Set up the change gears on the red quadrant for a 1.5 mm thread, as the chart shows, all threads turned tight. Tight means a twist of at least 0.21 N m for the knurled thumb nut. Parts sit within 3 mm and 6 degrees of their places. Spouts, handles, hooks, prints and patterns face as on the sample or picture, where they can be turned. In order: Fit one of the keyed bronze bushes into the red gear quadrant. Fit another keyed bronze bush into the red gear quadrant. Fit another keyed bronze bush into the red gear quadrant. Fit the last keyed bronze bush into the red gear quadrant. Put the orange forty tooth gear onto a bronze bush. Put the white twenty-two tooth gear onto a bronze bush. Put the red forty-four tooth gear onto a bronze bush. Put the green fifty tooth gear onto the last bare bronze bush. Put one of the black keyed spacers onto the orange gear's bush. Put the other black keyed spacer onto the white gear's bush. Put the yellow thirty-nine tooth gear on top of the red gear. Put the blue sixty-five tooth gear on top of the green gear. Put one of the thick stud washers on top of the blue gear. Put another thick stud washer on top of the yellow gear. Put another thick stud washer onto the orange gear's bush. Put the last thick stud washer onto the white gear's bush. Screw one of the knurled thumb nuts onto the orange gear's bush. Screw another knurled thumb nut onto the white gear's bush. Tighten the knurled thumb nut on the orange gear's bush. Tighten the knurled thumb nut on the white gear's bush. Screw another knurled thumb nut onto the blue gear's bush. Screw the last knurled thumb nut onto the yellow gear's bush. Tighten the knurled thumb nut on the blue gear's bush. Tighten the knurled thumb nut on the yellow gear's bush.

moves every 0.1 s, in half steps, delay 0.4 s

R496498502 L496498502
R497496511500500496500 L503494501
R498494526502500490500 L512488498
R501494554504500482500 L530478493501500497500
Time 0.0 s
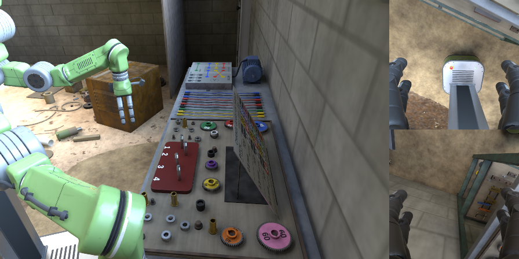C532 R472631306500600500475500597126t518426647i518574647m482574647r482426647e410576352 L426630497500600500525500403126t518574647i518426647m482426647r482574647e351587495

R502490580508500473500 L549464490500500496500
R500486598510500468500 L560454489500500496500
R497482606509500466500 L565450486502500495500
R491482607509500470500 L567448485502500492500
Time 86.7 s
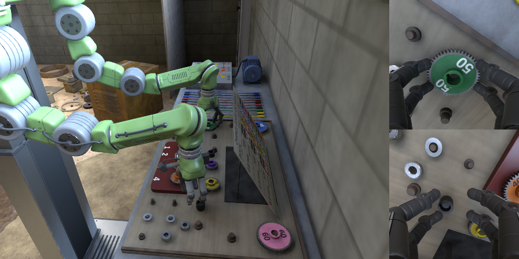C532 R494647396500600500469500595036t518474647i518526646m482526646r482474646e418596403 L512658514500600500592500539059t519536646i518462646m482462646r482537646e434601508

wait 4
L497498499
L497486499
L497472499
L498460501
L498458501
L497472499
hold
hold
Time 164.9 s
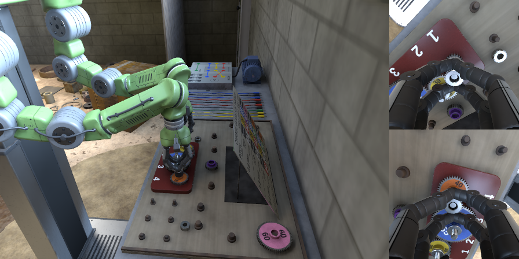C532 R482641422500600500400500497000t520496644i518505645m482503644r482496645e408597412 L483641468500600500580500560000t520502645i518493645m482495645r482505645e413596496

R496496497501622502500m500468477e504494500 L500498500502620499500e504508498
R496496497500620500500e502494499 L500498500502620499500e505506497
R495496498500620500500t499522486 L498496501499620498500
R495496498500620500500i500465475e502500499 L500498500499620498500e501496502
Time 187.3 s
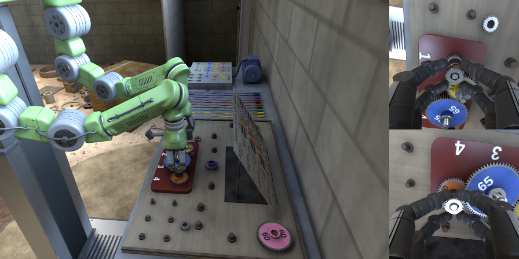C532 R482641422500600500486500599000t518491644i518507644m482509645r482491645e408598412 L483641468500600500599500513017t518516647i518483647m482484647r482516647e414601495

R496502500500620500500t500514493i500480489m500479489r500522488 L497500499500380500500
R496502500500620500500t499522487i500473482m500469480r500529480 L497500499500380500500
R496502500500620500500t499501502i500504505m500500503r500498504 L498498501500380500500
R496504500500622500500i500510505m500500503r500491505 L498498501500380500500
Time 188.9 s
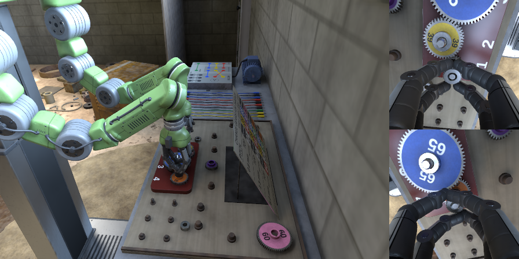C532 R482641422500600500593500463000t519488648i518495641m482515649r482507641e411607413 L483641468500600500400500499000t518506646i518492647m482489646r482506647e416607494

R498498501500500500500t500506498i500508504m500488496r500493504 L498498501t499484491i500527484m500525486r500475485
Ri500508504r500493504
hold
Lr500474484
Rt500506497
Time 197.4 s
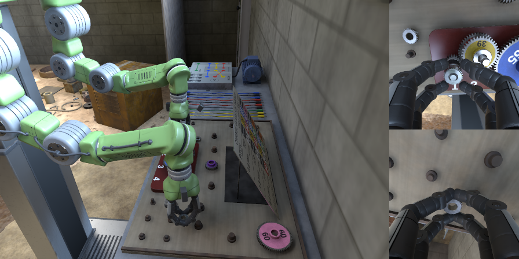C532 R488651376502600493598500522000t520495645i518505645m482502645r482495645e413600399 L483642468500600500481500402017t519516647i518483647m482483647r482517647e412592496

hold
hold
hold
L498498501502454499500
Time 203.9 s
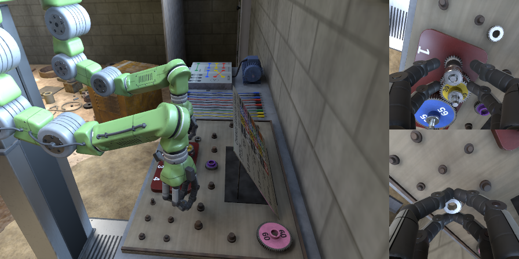C532 R488640382506600495560500580000t520493646i518507646m482503645r482495646e410594401 L484642469500600500597500523042t518530646i518472648m482471646r482528647e413595496

R494492540500404500500 L517478523500430500500t500500499i500504499r500498500
R494494540500402500500m500464473 L523490531500416500500t500492498i500514495m500512496r500488496
R496494539500402500500 L526500532500412500500t500500501i500501500m500502500r500498500
R496494539500404500500 L524506528500412500500t500497500i500507498m500507498r500492498
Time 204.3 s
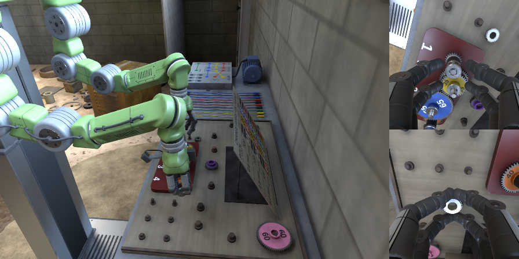C532 R486638391507600500492500600000t520495645i518505646m482503645r482496645e407591403 L484636469500600500595500531028t518522646i518478648m482476647r482524647e413592496

R493492538500404500500e509492509 L521508527500410500500t500487495i500517492m500519492r500480492e519506506
R493492538500404500500e509498509 L519508526500408500500t500498500i500501500m500503500r500498500e517506507
R493494538500404500500 L519510526500410500500t500503502i500491503m500494503r500508503e517514507
R494492540500402500500 L519512526502410499500i500485505m500488505
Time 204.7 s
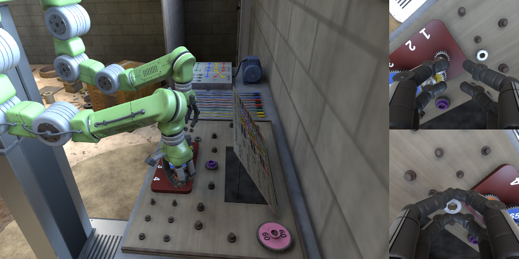C532 R485637400505600505428500570000t520496645i518505646m482502645r482496645e406588405 L489634474500600500562500578016t518518645i518487645m482483645r482516645e418593496

R494492540500404500500 L518514525502410499500e516514505
R494494540500404500500 L517520523499410498500m500497501e514514506
R494494540500404500500 L516524521499410498500t500501500
R492492540500402500500 L514530518502410499500
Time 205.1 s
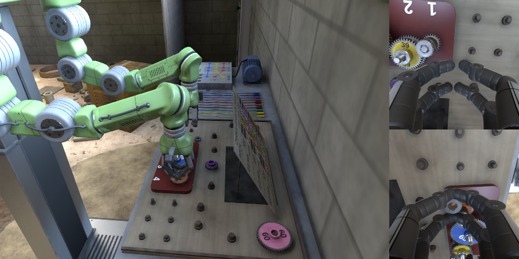C532 R484636408501600507400500506000t520496645i518505646m482502645r482496645e408586407 L493636480499600500499500600010t518515645i518490644m482488644r482511644e422596497

R493492542500402500500 L509538513502410499500
R492494545500404500500 L504538507499424498500
R494492548502404499500 L499530503499448498500
R491494552503404501500 L496520502500470500500
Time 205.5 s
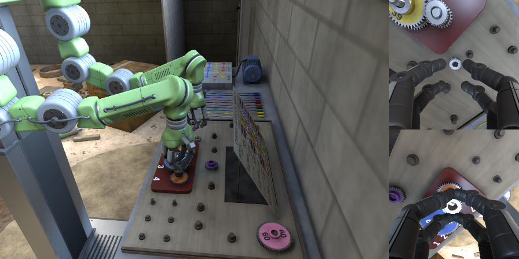C532 R483635417496600505421500438000t520496645i518505646m482502645r482496645e409581410 L498640485500600500437500578022t518519647i518481646m482481647r482519647e425599499

R489496556500406500500
R490500550500418500500 L497500499499498498500
R492508540500436500500
R495514525502462499500
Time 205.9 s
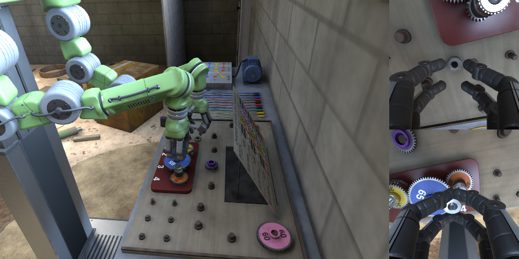C532 R482633426494600501482500402000t520496645i518505646m482502645r482496645e410576414 L499648487500600500406500534023t518520647i518481646m482481647r482519647e426606499

R497516511
R498514501500498500500
R497514499500500500500
R497516499
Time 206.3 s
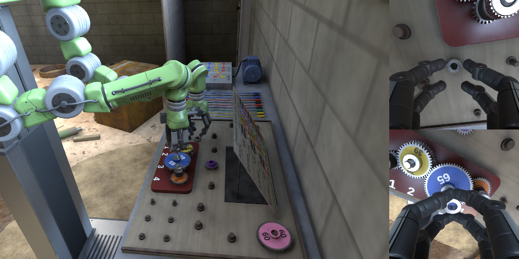C532 R481634437494600497541500409000t520496645i518505646m482502645r482496645e410575418 L499649487500600500404500529023t518520647i518481646m482481647r482519647e425607499

R497520499
R497516499
hold
Rt499524484i500463473
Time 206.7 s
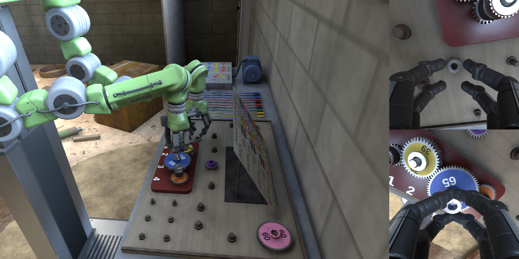C532 R481637438494600496547500412000t520496645i518505646m482502645r482496645e410576419 L499649487500600500404500529023t518520647i518481646m482481647r482519647e425607499

hold
hold
hold
hold
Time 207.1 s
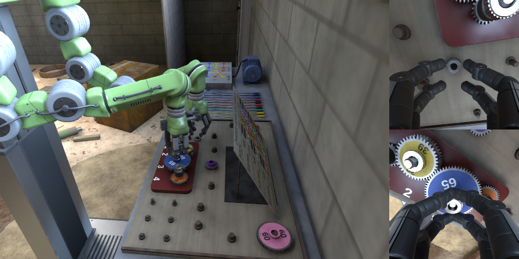C532 R480640438494600497546500411000t520496645i518505646m482502645r482496645e410578419 L499649487500600500404500529023t518520647i518481646m482481647r482519647e425607499

L500498500
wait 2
R501500502500506500500 L500502500
R499500503502544495500 L500508500
R497500504504584486500 L497516499
R497500504503606489500 L497528499
R500500504500614496500 L498536501
R500500504500616500500 L501534502
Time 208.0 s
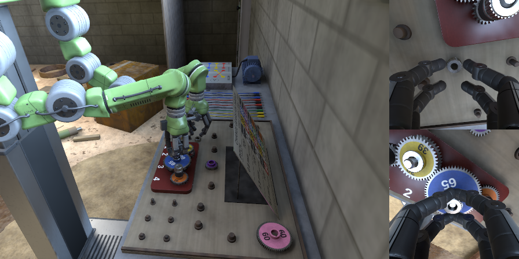C532 R480640438494600497545500411000t520496645i518505646m482502645r482496645e410578418 L499649487500600500404500529023t518520647i518481646m482481647r482519647e426607499

R502500504500616500500 L501524502t500498500i500502500m500502500r500498500
R502500504500616500500r500535474 L498512501t500495500i500504500m500505500r500495500
R501500502499616498500 L498504501i500504500m500505500
R501500502499614498500 Lt500495500i500505500m500505500r500495500
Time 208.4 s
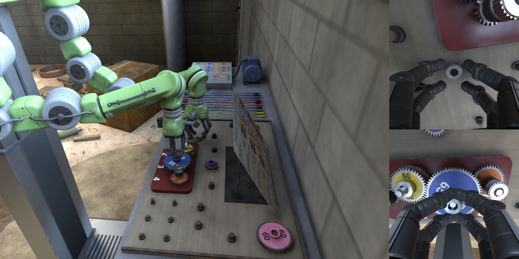C532 R480640438500600500477500403000t520496645i518505646m482502645r482496645e406584417 L499655486500600500404500529023t518520647i518481646m482481647r482519647e425609499

R503500501500614500500 Lt500495500i500505500m500506500r500495500
R503500501500616500500 Lt500495500i500505500m500506499r500495500
R503500501500616500500 Lt500495500i500505500m500507499r500495500
R502500499500614500500 Lt500495500i500505500m500507499r500495500
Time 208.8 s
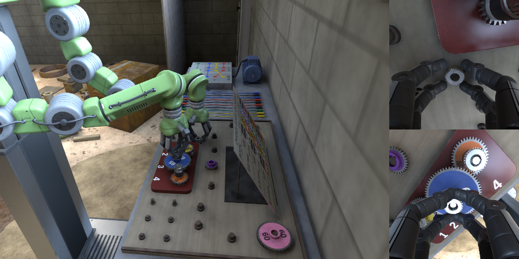C532 R480641439500600500412500453000t520496645i518505646m482502645r482497645e406589417 L499658486500600500404501529016t518516647i518483646m482482647r482516647e424610500

R502500499500614500500 Lt500495500i500505500r500495500
R502500499500616500500 Lt500499500i500506500m500499500r500499500
R502500499500616500500m500463472 Lt500498499i500502499m500502499r500498499
R501500497500614500500e511532503 Lt500489495i500516492m500516493r500484492e500500500
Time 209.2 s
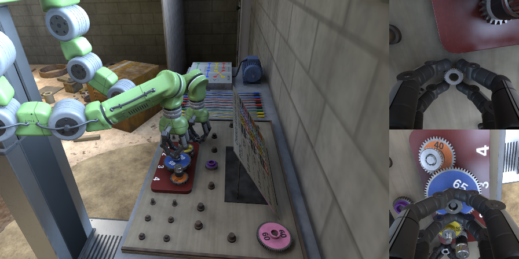C532 R480641439500600500406500534000t520496645i518505646m482503646r482497645e407593418 L499658487501600500404501529005t518510647i518489647m482487647r482511647e424610500

R499500498500614500500 L496502502t500479488i500529482m500530483r500470482
R499500498500614500500e507510501 L496488500t500473482i500538472m500538473r500461472
R499500498500616500500e504496500 L499472498t499476484i500535475m500534476r500465475
R496500497500616500500e503494501 L499464498m500531478e508490498
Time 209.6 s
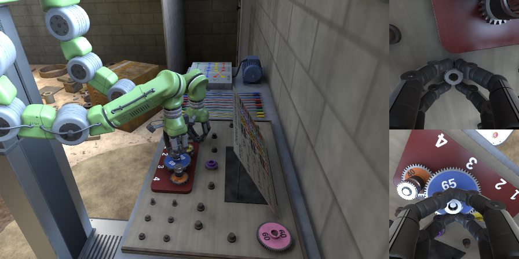C532 R480641439500600501462500593000t520496645i518505646m482503646r482497645e408598418 L499658487500600500404501529001t519508647i518491647m482489647r482510647e424610500

R497500499500614500500m500462471 L497466499
R497500499500612500500r500534475e504500500 L497474499e506498499
R497500499500614500500 Le508496498
R496500500500614500500t498517489i500471481m500471479r500526483e503502501
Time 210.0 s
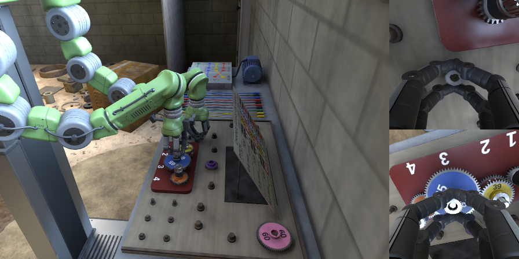C532 R480641439500600500544500590000t520496645i518505646m482504646r482497645e409601418 L499656487500600500404500529000t520502644i518495645m482497643r482503644e424608500

R496500500500608500500t499502497i500491494m500492493r500506496
R496500502502572499500t499490501i500508500m500509499r500490501
R496500502502528499500t499489502i500511501m500512500r500487502
Rt499490502i500511502m500513502r500485503
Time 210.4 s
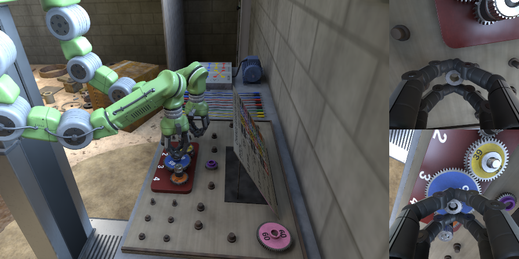C532 R480641439500600500596500527000t520496645i518505646m482503647r482497644e409601418 L499651487500600500404500529000t520503645i518494645m482497643r482503644e425608499

Rt499493502i500509502m500509502r500486504 Li500536474
Rt499498501i500503501m500503501r500493502
Rr500499500
R499496498500478500500t500501500i500499500r500502500
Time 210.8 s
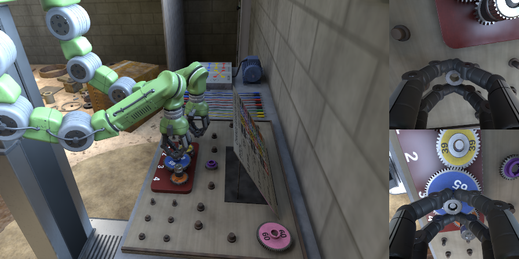C532 R480641438500600500597500474005t519489645i518510645m482509645r482494644e410603418 L499651486500600500404500529000t520503645i518494645m482497643r482503644e425607499

R497496499500432500500m500499500
R497496499500394500500r500502500
R498496501500380500500
R498498501500380500500
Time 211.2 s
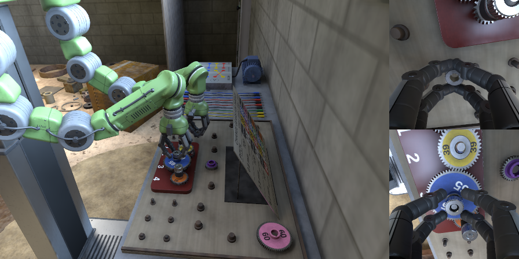C532 R480641439500600500597500475018t518483647i518517647m482517647r482481647e410603418 L499651487500600500404500529000t520503645i518494646m482497643r482503644e425607499

R498498501500380500500
R497498499500380500500
R497498499500378500500
R497500499500380500500
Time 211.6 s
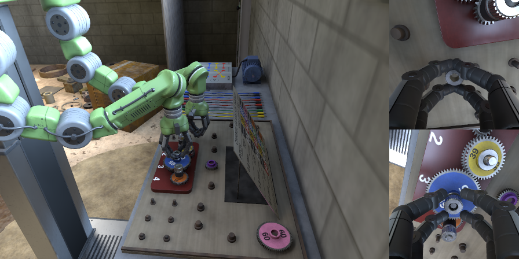C532 R480640439500600500592500540017t518483647i518517647m482516647r482484647e409600418 L499651487500600500404500529000t520503645i518494646m482497643r482503644e425607499

R497498499500380500500
R497498499500380500500
R497500499499380498500
R498500501499380498500
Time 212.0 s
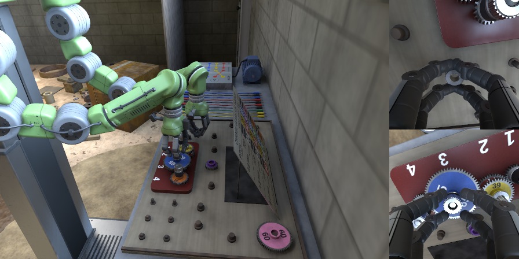C532 R480640439500600500526500597017t518483647i518517647m482516647r482484647e408596418 L499651487500600500404500529000t520503645i518494646m482497643r482503644e425607499

R497498499500380500500
R497498499500380500500
R497498499500380500500
R497498499500380500500
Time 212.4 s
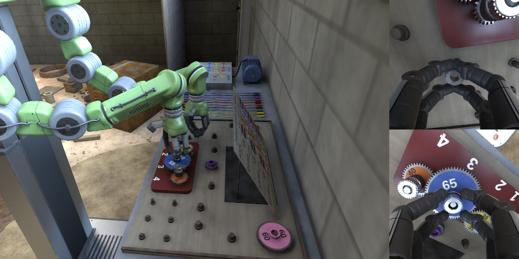C532 R480640439500600500441500581017t518483647i518517647m482516647r482484647e407592418 L499651487500600500404500529000t520503645i518494646m482497643r482503644e425607499

R497498499500380500500e502494499
R497500499500380500500
R498500501500378500500e503500501
R498498501500378500500t500506500i500494500m500495500r500506500e503504501
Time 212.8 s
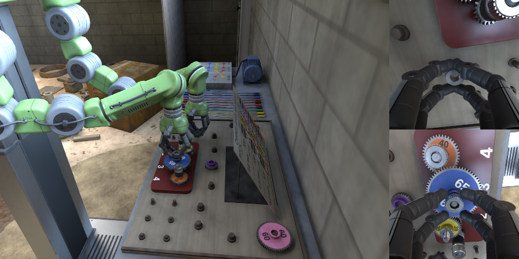C532 R480640439500600500400500505017t518483647i518517647m482516647r482484647e407588418 L499651487500600500404500529000t520503645i518494646m482497643r482503644e425607499

R497498499500380500500
R497498499502380499500t500506500i500494500m500495500r500506500e502502499 Le502498499
R497500499502380499500t500506500i500494500r500506500
R499498498500424500500t500506500i500499500m500501500r500506500
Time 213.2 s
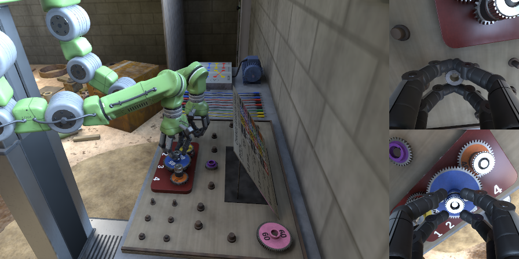C532 R480640439500600500433500425017t518483647i518517647m482516647r482484647e407587418 L499651487500600500404500529000t520503645i518494646m482497643r482503644e425608499

R500498500500516500500t500502499i500497498m500498499r500502499
R500498500500590500500t500511495i500482492m500483493r500517492
R499498498500618500500t500521488i500468482m500468483r500530482
R497498499499622498500t500528482i500460472m500459472r500538472
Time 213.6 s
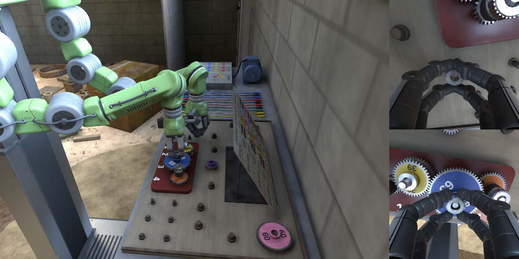C532 R480641439500600500516500401004t518491647i518511647m482511647r482490647e406587417 L499651487500600500404500529000t520503645i518494646m482497643r482503644e425608499

R498496501499620498500i500462473m500463474
R498496501500620500500t499525483r500536473e505510502
R498496501500622500500
R498496501500622500500
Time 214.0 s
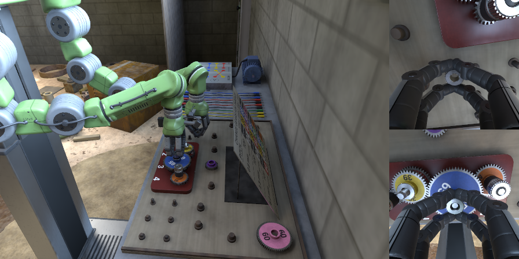C532 R480641439499600500473500404000t519495646i518507646m482507646r482495646e407589418 L499651487500600500404500529000t520503645i518494646m482497643r482503644e425608499

R498496501500622500500
R496496502500620500500
R496496502500620500500
R497496504500620500500
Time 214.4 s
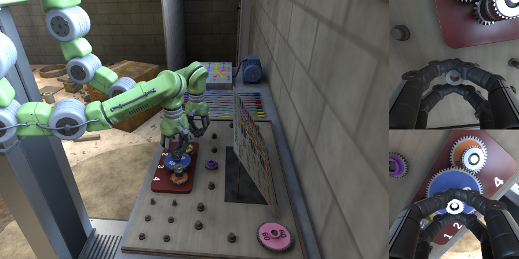C532 R480641439500600500408500460000t519497645i518506646m482506645r482496645e407593418 L499651487500600500404500529000t520503645i518494646m482497643r482503644e425608499

R499496503500620500500
R499496503500620500500
R499496503500622500500e505506502
R499496503500622500500e503496501
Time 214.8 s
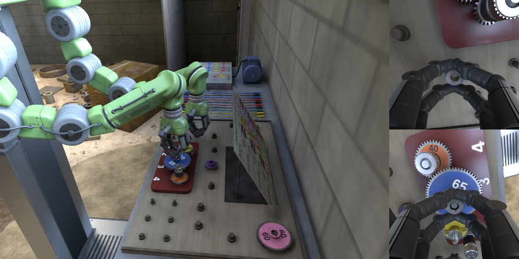C532 R480641439500600500412500547000t519496645i518506646m482506645r482496645e408598418 L499651486500600500404500529000t520503645i518494646m482497643r482503644e425608499

R498496501500620500500e502496499
R498496501500620500500e503498501
R499496503502620499500e503498501
R498496501502620499500
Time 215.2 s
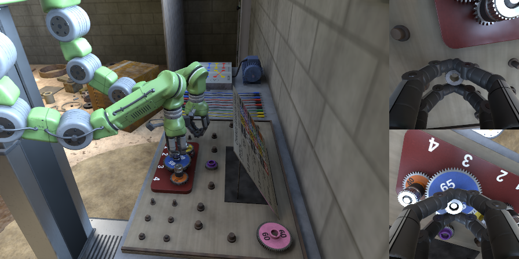C532 R480641439500600500482500598000t519496645i518506645m482505645r482496645e409601418 L499651486500600500404500529000t520503645i518494646m482497643r482503644e425608499

R496496502500622500500e504500500
R497496504500622500500t499522485i500466476m500467477r500533476
R497496504500620500500t499511493i500480488m500481489r500519488e505508502
R497496504500598500500t499495500i500501499m500501499r500498499
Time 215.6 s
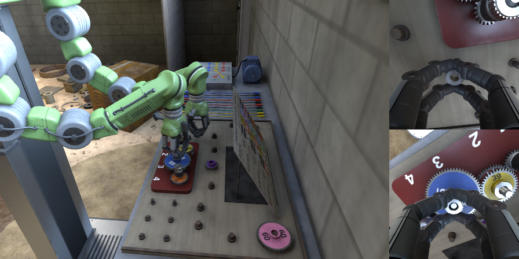C532 R480641439500600500565500576000t519496645i518506645m482505645r482496645e409601418 L499651487500600500404500529000t520503645i518494646m482497643r482503644e425607499

R497496504500552500500t499488501i500510501m500510501r500489501
Rm500510501r500488501
Rt499491502i500510502m500510502r500488502
Rt500497501i500505501r500492501
